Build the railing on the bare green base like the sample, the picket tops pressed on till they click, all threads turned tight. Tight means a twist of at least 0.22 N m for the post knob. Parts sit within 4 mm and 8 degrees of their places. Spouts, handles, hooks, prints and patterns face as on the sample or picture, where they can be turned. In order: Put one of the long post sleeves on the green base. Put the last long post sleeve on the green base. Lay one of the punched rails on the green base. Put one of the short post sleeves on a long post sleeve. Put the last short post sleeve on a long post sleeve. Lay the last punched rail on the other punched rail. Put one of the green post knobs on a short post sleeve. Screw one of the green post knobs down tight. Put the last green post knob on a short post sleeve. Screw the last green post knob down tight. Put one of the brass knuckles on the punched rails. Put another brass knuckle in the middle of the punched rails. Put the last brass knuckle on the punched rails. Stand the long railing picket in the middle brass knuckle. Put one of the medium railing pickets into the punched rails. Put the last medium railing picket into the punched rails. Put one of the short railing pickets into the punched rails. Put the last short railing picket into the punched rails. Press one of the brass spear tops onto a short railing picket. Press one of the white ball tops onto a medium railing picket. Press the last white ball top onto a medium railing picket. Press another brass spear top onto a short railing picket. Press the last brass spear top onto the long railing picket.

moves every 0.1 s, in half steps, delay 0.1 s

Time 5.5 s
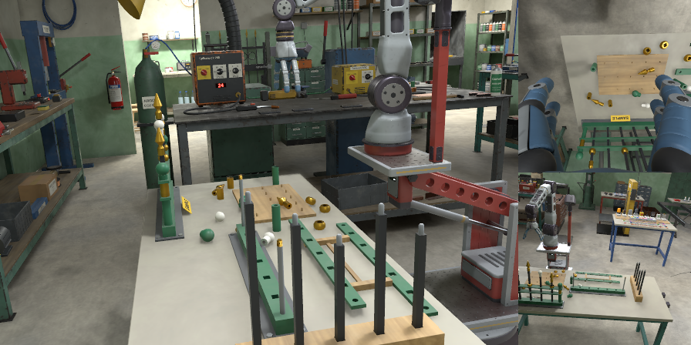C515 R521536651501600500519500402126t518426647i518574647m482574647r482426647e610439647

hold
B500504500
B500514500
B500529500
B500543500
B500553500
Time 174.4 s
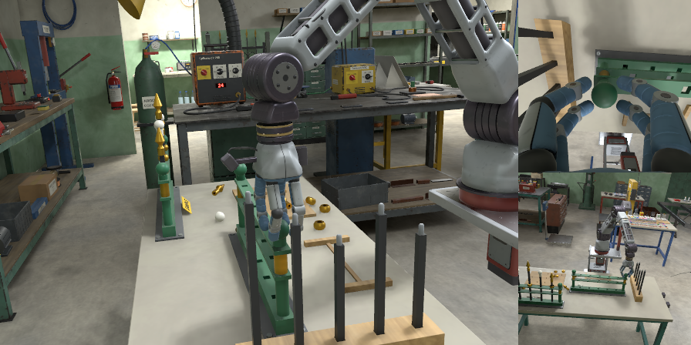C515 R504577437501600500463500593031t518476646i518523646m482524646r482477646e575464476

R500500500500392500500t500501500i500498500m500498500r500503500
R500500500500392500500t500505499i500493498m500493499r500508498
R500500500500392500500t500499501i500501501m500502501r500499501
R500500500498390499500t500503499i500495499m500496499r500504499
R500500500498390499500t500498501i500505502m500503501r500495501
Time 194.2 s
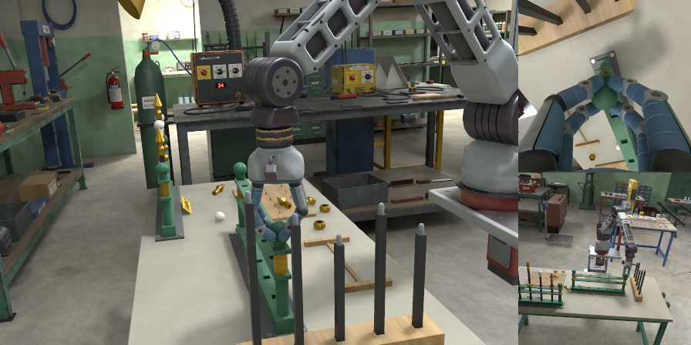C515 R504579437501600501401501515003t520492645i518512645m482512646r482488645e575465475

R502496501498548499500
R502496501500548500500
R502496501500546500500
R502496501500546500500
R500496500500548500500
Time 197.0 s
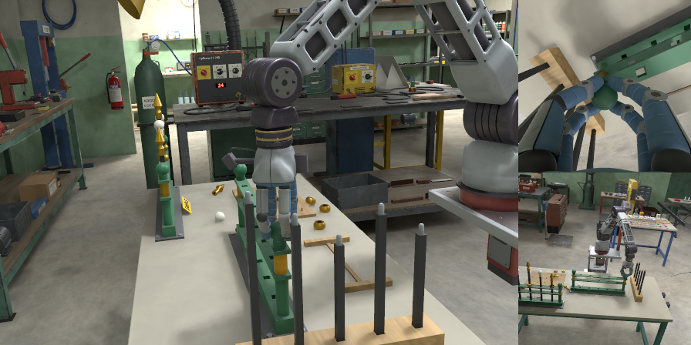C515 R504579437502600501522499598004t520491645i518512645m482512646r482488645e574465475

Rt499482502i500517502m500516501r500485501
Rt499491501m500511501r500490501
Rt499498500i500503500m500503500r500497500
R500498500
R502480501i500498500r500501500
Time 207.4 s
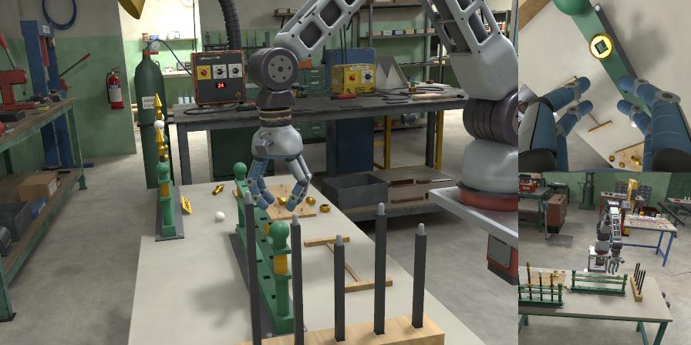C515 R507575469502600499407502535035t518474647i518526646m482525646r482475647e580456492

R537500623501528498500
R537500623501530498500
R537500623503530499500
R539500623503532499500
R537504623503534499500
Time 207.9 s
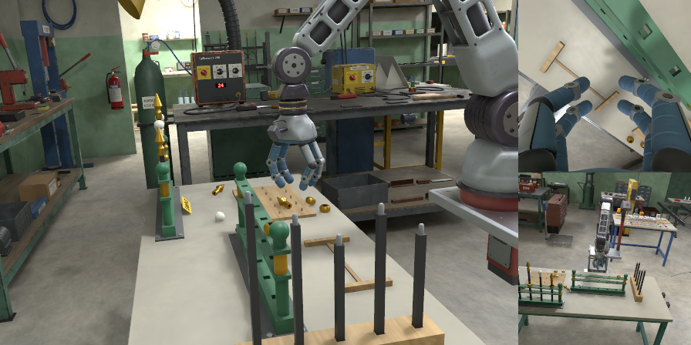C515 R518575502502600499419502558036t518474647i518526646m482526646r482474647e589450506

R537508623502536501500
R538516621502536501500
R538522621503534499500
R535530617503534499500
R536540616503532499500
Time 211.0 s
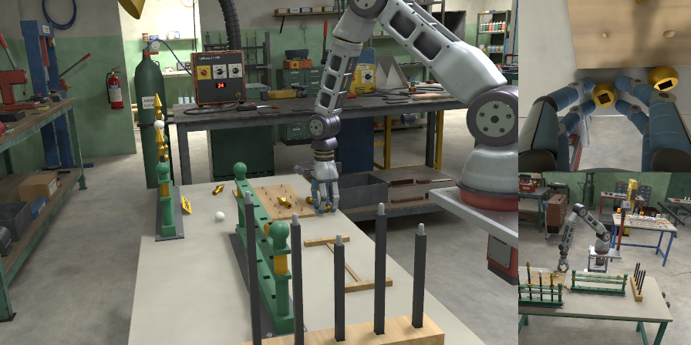C515 R545624589500600499481501598025t518480647i518521646m482522646r482479647e575474562

Rt500505500i500495500m500496500r500505500
Rt500505500i500495500m500496500r500505500
Rt500505500i500495500m500496500r500505500
Rt500505500i500495500m500496500r500505500
Rt500501500i500499500m500499500r500501500
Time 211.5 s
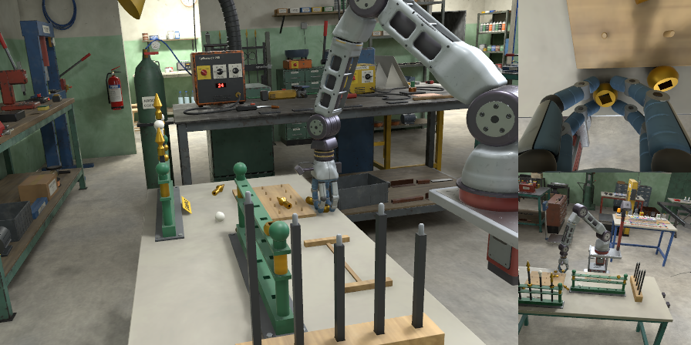C515 R545624589500600499481501598012t518487647i518515647m482517647r482486647e575474562

Rt500505498i500493497m500493498r500507497
Rt500509496i500487494m500487495r500513494
Rt500511494i500483492m500483492r500517492
Rt500510495i500485493m500484493
hold
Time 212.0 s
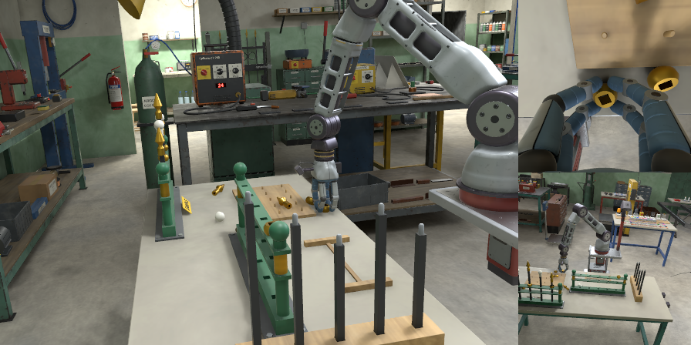C515 R545624589500600499481501598004t519491645i518511645m482514646r482487646e575475562

Rm500486494
Ri500487495
hold
R500494500
R500474500
R498448495500498500500
R487420473500492500500
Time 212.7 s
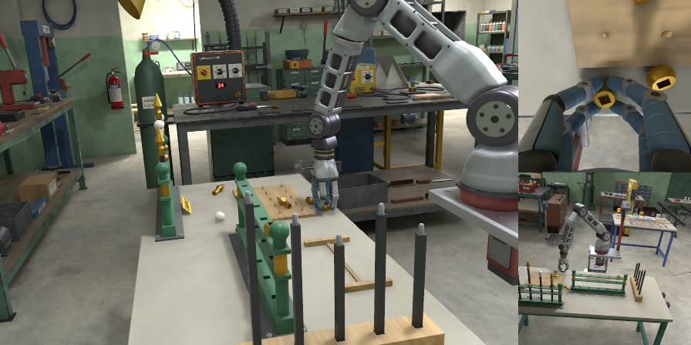C515 R545622589500600499481501598003t519491645i518511645m482514646r482487646e576473561

R474406446500486500500
R466402428500478500500
R460406422498472499500
R458410416498466499500
R456416411500462500500
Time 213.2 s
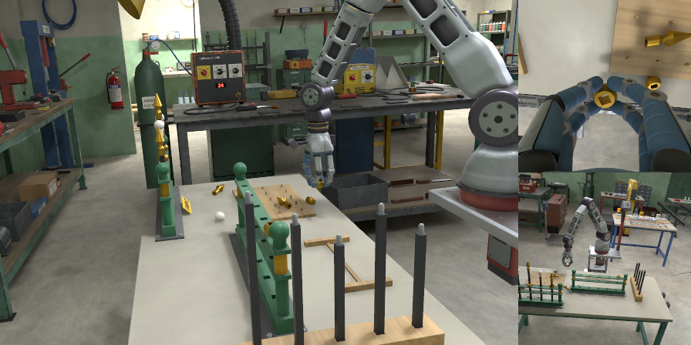C515 R538598575500600499466501594003t519491645i518511645m482514646r482487646e585458543

R454424406500460500500
R450434400500456500500
R445448396498454499500
R443460391498454499500
R441474388500454500500
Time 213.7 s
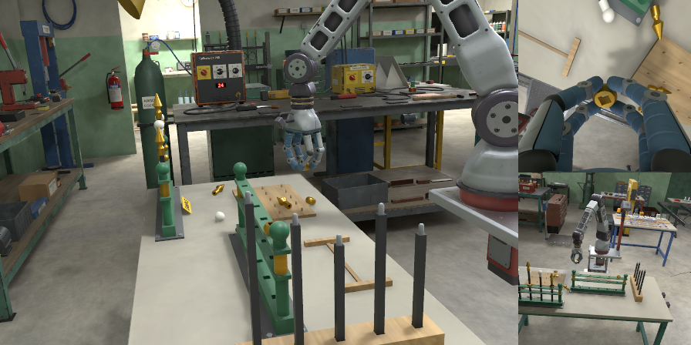C515 R525578549501600500432500574003t519491645i518511645m482514646r482487646e590450525

R441484384499456502500
R441494384497458501500
R440496386498460499500
R438500385500464500500
R438500385499468502500
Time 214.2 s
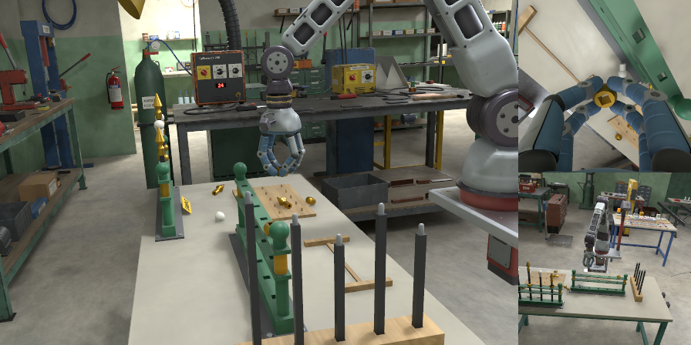C515 R508574518501600500409501541003t519491645i518511645m482514646r482487646e583453512

R445500390497474501500
R451504403498482499500
R467520437500490500500
R483532472
R497524492499498502500
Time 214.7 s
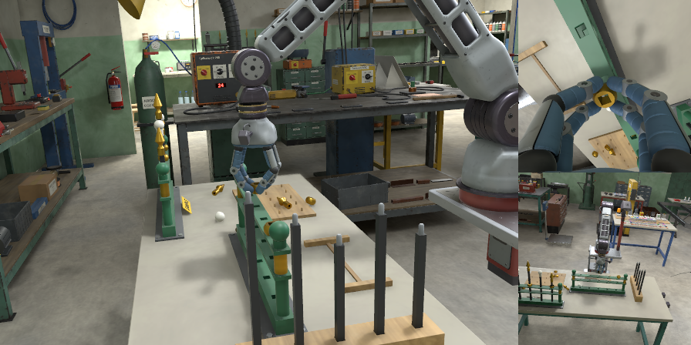C515 R494576491501600501402501520003t519491645i518511645m482514646r482487646e573460501

hold
hold
hold
R500508500499500497500
R500516500502498494500
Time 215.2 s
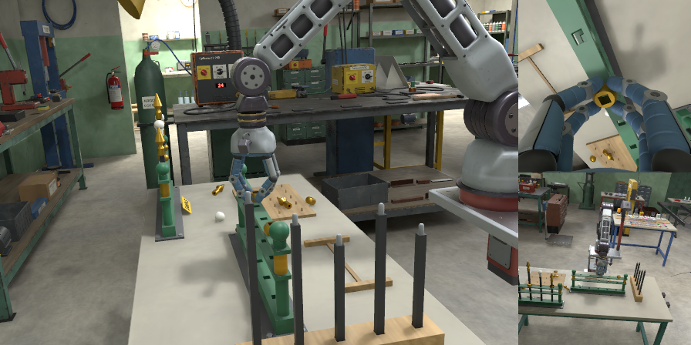C515 R494580490500600500402500519003t519491645i518511645m482514646r482487646e571461500

R500518500
R500510500
R499506502
hold
R500502500
hold
Rr500515494
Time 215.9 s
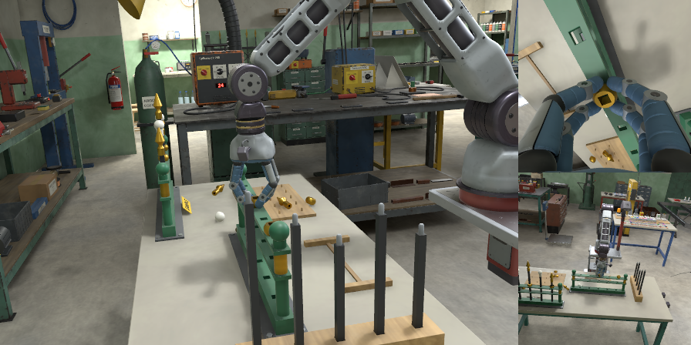C515 R494583490503600502402502519003t519491645i518511645m482514645r482487646e569463500

Rt499502499i500493497m500491497r500510496
Rt499494501i500503500m500500499r500499499
Rt499488501i500510501m500507501r500492500
Rt499488501i500511501m500508501r500491500
Rt499490501i500511501m500508501r500491501
Rt500496501i500505501m500503501r500496501
Rt500500501i500501500
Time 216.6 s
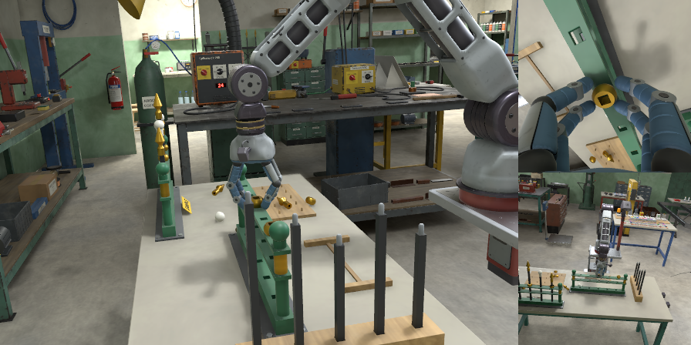C515 R494583490503600502402502519028t518477646i518522646m482522646r482478646e569463500

R500496500t500501500i500499500r500501500
R501476503498502499500
R503456514498508499500t500499500i500501500m500502500r500499500
R515462549494530500500t500495500i500505500m500505500r500495500
R526480581488554497500t500492500i500508500m500509500r500492500
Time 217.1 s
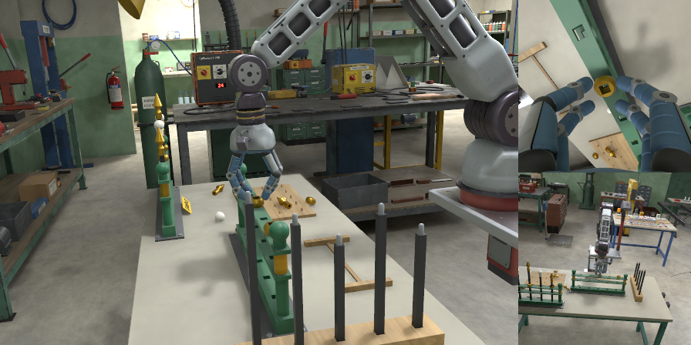C515 R495577493503600500403503524029t518478647i518523646m482523647r482478647e571461501

R530494592483566495500t500491500i500509500m500509500r500491500
R529498585483568495500i500506500
R525500577483570493500
R524500570483570493500
R523502567481570493500
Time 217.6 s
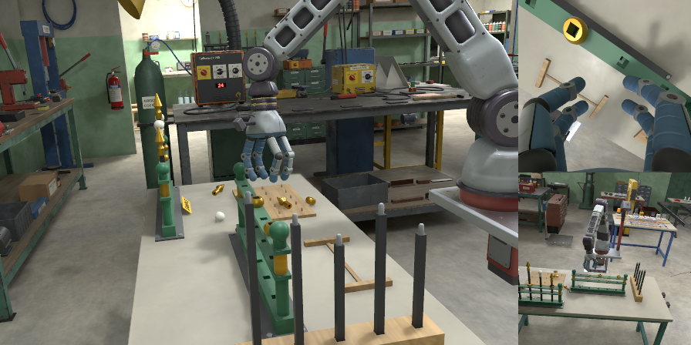C515 R502575515502599483435514575047t518468647i518532646m482532647r482468647e577456515

R522500563481568494500
R521502560481568493500
R520500558481568493500
R520502558481568493500
R521500556481568493500
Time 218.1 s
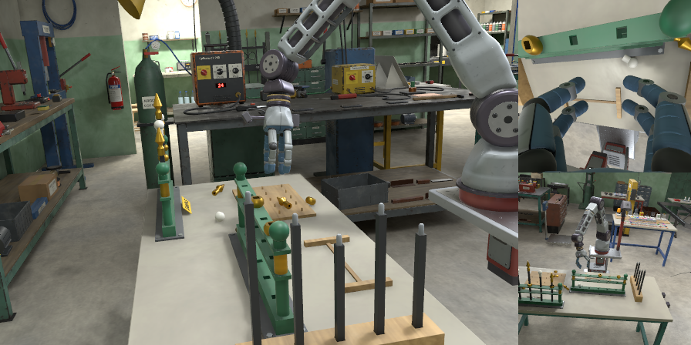C515 R508575531492594467494532594048t518468647i518532646m482532647r482468647e582455526

R520502553480568492500
R518502552478568491500
R518504552478568491500
R520504553478568489500
R520506551477566488500
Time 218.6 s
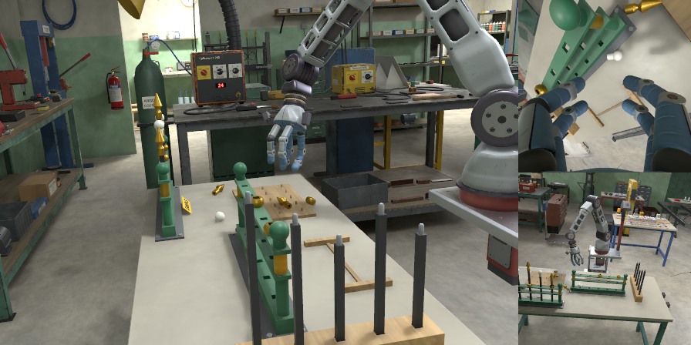C515 R513576545475588460553547570048t518468647i518532646m482532647r482468647e588454535

R519508551474566490500
R519508551474566490500
R519510551474566490500
R519512551474564490500
R520514551471564491500
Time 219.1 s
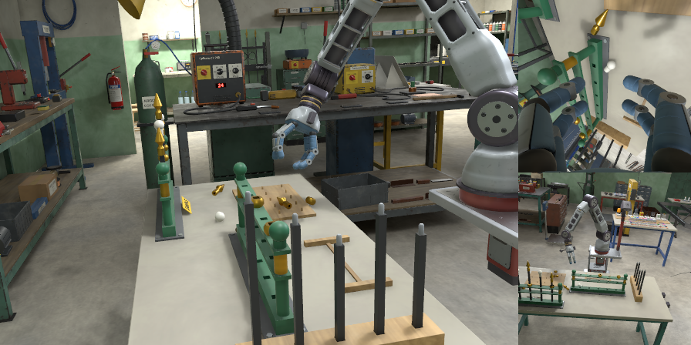C515 R517578559458581460585551513048t518468647i518532646m482532647r482468647e592454543

R520516551470564490500
R520518551470564490500
R518522552470564490500
R520522553470564490500
R520528553467564491500
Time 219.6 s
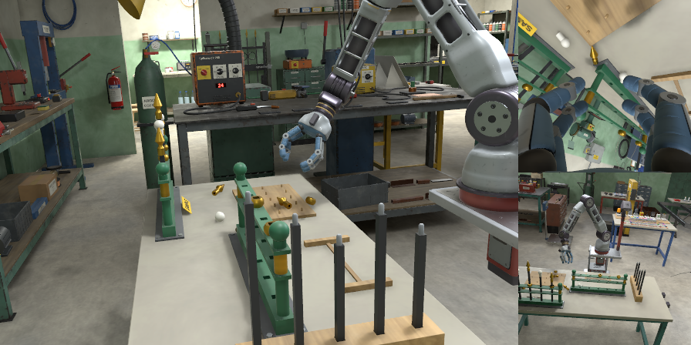C515 R522583574443575468577537448048t518468647i518532646m482532647r482468647e595456552

R519530555467562491500
R520536558467562491500
R521538560466562493500
R523544565466562493500
R524550570466562493500
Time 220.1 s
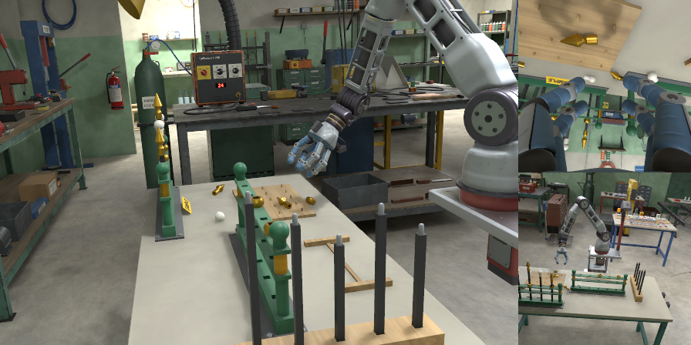C515 R528592590433572481535508406048t518468647i518532646m482532647r482468647e596462562

R524556574470558494500
R523558572474550496500
R516556547484530498500
R507550520494512500500
R501530503
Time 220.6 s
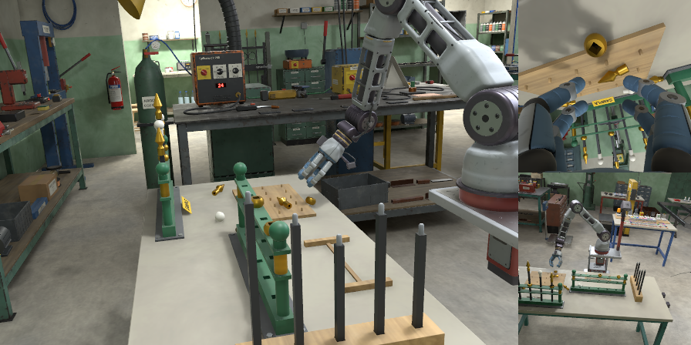C515 R533607606430571493494484401048t518468647i518532646m482532647r482468647e596473577

hold
hold
R500500500
R500504500
R502524501
R504544501499500497500
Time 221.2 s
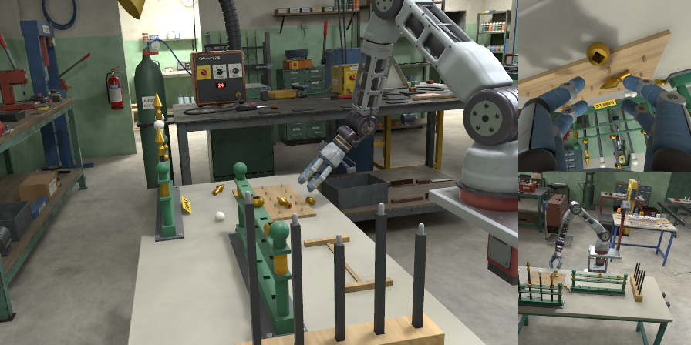C515 R534610606430571493493484401048t518468647i518532646m482532647r482468647e595476579

R504550501
R502544501
R500526500
R500510500
hold
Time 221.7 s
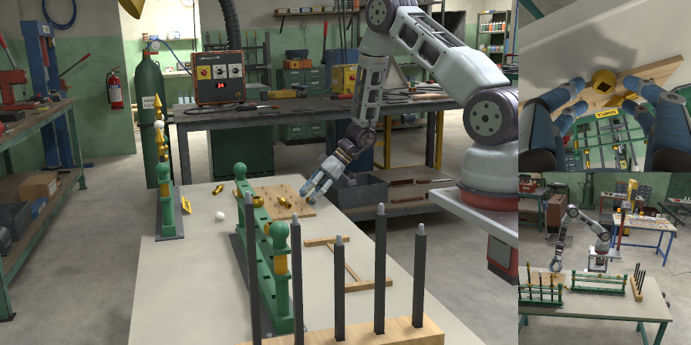C515 R534620606431572493493484402048t518468647i518532646m482532647r482468647e592484585

Rt500502500i500499500m500498500r500502500
Rt500505500i500495500m500494500r500505500
Rt500505500
Rt500505500i500495500m500494500r500505500
Rt500505500i500495500m500494500r500505500
Rt500505500i500495500m500494500r500505500
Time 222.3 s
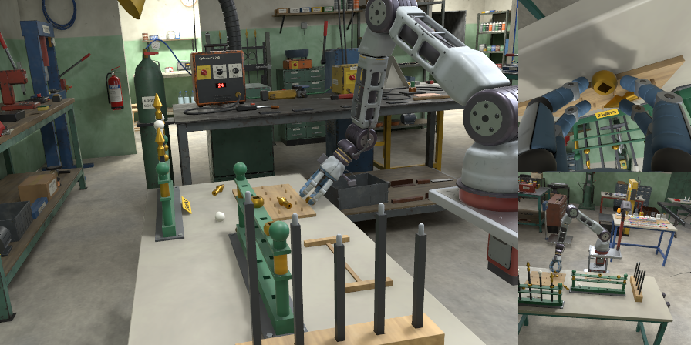C515 R534620606431572493493484402038t518473647i518527646m482527647r482473647e592484585

Rt500505500i500495500m500494500r500505500
Rt500506500i500495500m500494500r500505500
Rt500500499i500501500m500494500r500505500
Rm500494500r500505500
Rm500494500r500505500
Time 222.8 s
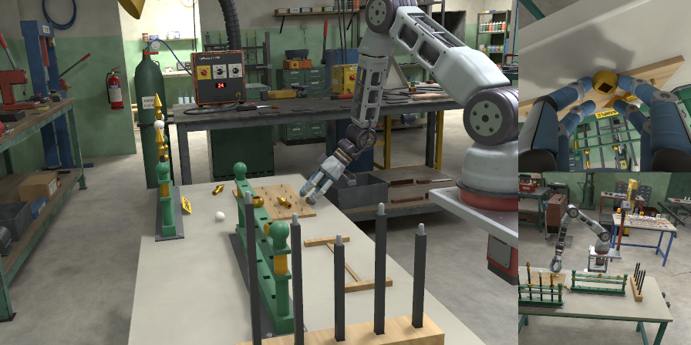C515 R534620606431572493493484402030t518478647i518524647m482518647r482480647e592484585

Ri500499500m500494500r500505500
Rt500499501m500494500r500505500
Rm500494500r500505500
Rm500494500r500505500
Rm500494500r500505500
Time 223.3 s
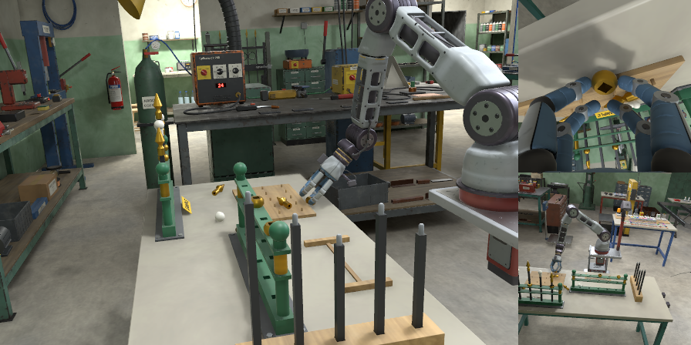C515 R534620606431572493493484402033t518476647i518525647m482510647r482487647e592484585

Rr500505500
Rr500506500
Rt500503499i500498499m500497498r500502499
Rt500510497i500487497m500487494r500511495
Rt500517494i500478492m500478488r500520489
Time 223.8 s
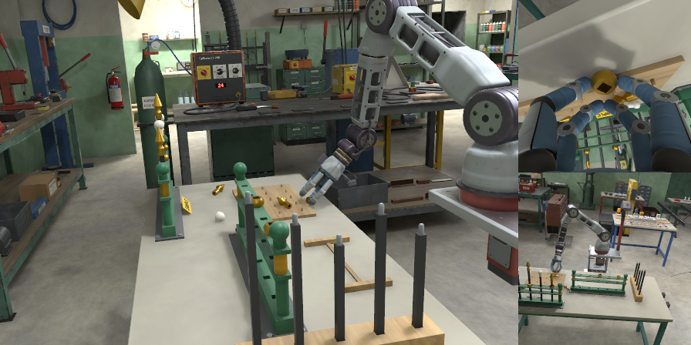C515 R534620606431572493493484402032t518476647i518524647m482506648r482492647e592484585

Rt500520493i500472489m500473484r500526485
hold
hold
R500472500
R498442495502498501500
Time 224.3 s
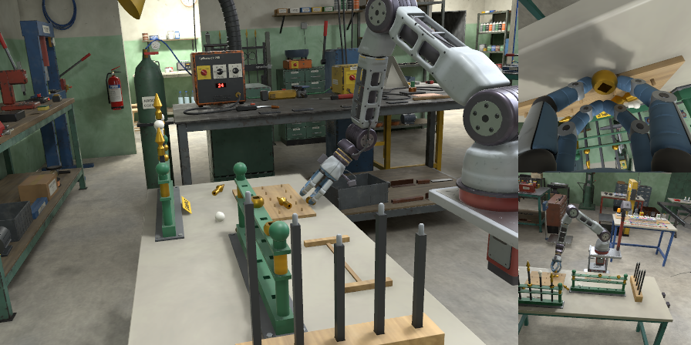C515 R534620606431572493493484402027t518479646i518522646m482503646r482493646e591484585

R489414480507486505500
R478398463513470512500
R473388450518456514500
R468390444522444515500
R467398444524436514500
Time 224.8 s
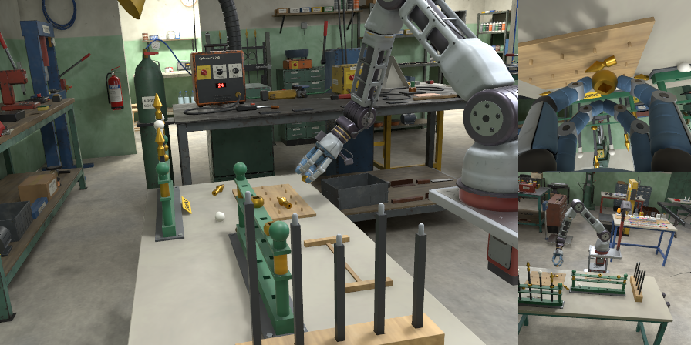C515 R530597599428568486513493401027t518479646i518522646m482503646r482493646e596468572

R467408444525432512500
R465420443525432508500
R461432441524432505500
R460446439523430503500
R459458436523430501500
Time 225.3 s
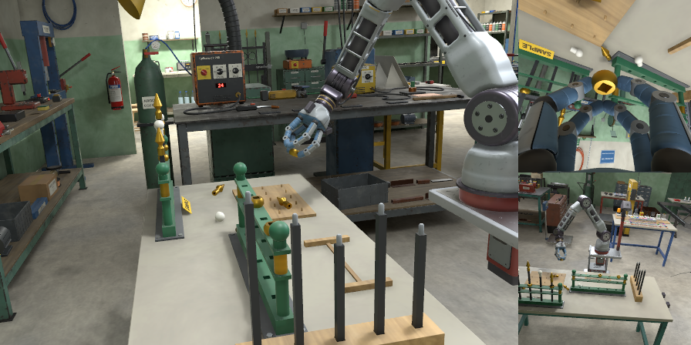C515 R521574583440569459568517429027t518479646i518522646m482503646r482493646e597458558

R456472433522430498500
R456482428521430496500
R454492428522430494500
R453498425523430492500
R451504422523432490500
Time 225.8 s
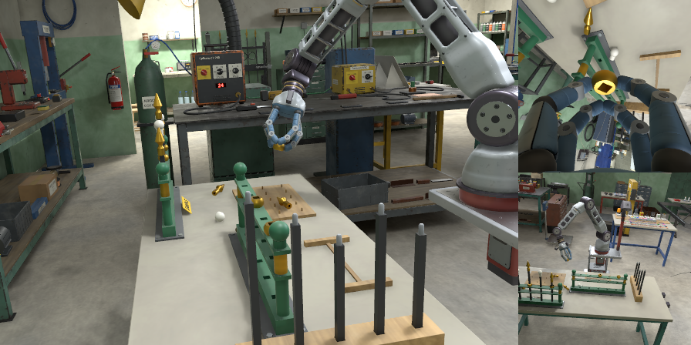C515 R510567564475580446597524490027t518479646i518522646m482503646r482493646e586460549

R449506417523432490500
R446510409523432490500
R444516404525434491500
R444522402523442492500
R447526407520450493500
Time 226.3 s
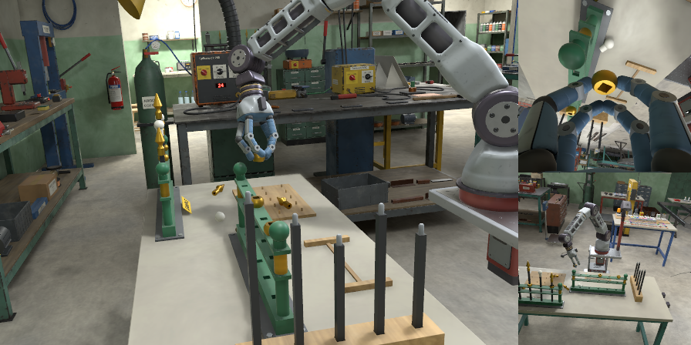C515 R497570541514592463583509554027t518479646i518522646m482503646r482493646e567467534

R464534438512468496500
R484538470505486498500
R496526494
hold
R500498500
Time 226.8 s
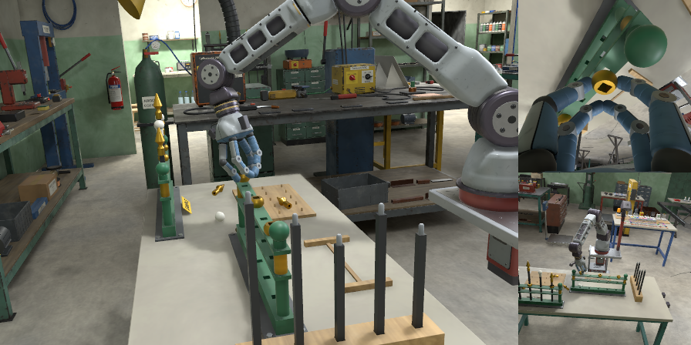C515 R489578527526594477567499574027t518479646i518522646m482503646r482493646e556475524

hold
R500500500
R502506501501504498500
R502512501501508496500
R500514500
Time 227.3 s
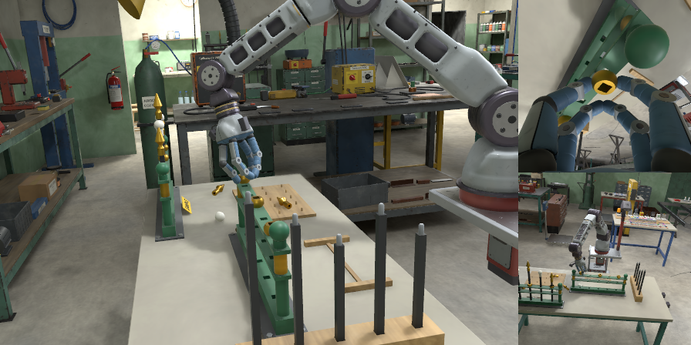C515 R489579527526594477568499573027t518479646i518522646m482503646r482493646e556476525

R500512500
R500506500500502500500
hold
R500500500
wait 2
Rt500516494i500477491m500478487r500522488
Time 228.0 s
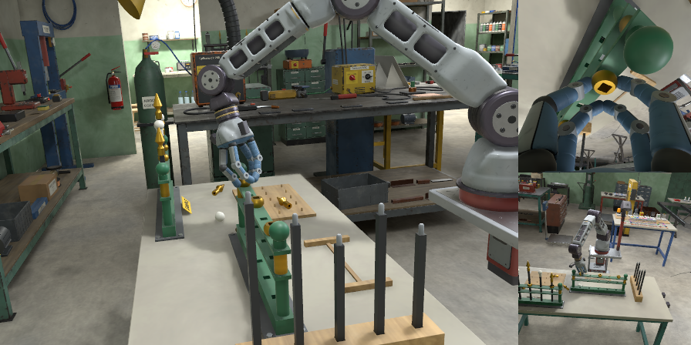C515 R489581527527594477570498571029t518478647i518523647m482504647r482492647e555477525

Rt500507498i500490497m500490495r500510496
Rt500499500i500500501m500500501r500500501
Ri500501500m500501500r500499500
Rt500499500
Ri500500499m500500499r500500499
Rt500498499i500502499m500502499r500498499
Rt500494500i500506500m500506500r500493500
Rt500490500i500510500m500513500r500487500
Rt500493500i500508500m500517500r500484500
Rt500497500i500504500m500517500r500487500
